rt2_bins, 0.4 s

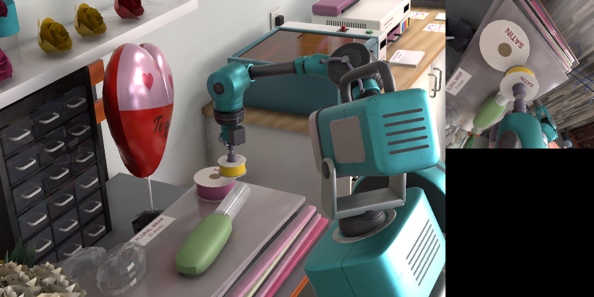R 509 -361 204, -1 1 -100, -52 -86 0, 0. Camera -236 910 957, 46 -77 -44, -87 -49 -6

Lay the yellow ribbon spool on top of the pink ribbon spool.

0 166 118 110 128 128 128 255
